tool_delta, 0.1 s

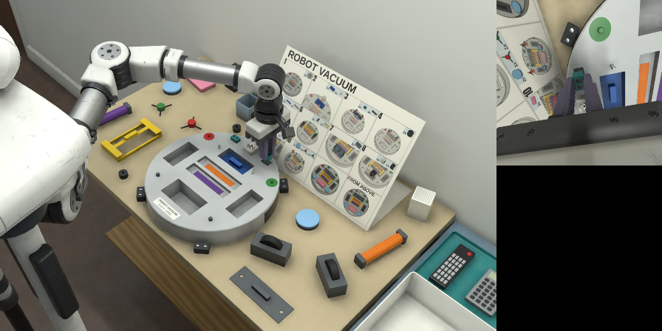R 45 1012 1029, 0 100 0, -71 0 -70, 15. Base. Camera 1906, 0 72 70, 100 0 0

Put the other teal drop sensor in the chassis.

R500500503500500500492 B500500500
